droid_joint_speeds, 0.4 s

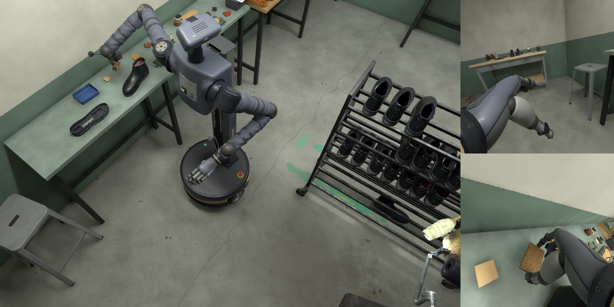R joints 74 114 -102 104 56 -84 128, 168 -698 926, -1 -1 -100, -61 -79 2, 43, tips 15 7 124, 15 85 125, 6 45 65, -10 42 57, -22 41 52. L joints -51 12 10 134 45 -17 -1, 328 229 869, 51 -40 -76, -86 -26 -44, 96, tips 15 12 123, 21 -106 124, 4 -106 125, -13 -107 122, -28 -104 102. Torso joints 733. Base. Camera 727 903 2283, -37 -38 -85, -70 71 -1

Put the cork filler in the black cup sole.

[-0.11, 0.07, 0.20, 0.48, -0.32, 0.24, -0.50, 0.70, 0.000, 0.000, 0.000, 0.000, 0.000, 0.000, 0.000, 0.000, 0.000, 0.000, 0.000, 0.000, 0.000, 0.000, 0.000, -0.01, 0.00, 0.00, 0.00, 0.00, 0.01, 0.00, 0.00, 0.000, 0.000, 0.000, 0.000, 0.000, 0.000, 0.000, 0.000, 0.000, 0.000, 0.000, 0.000, 0.000, 0.000, 0.000, 0.000, 0.000, 0.000, 0.000]
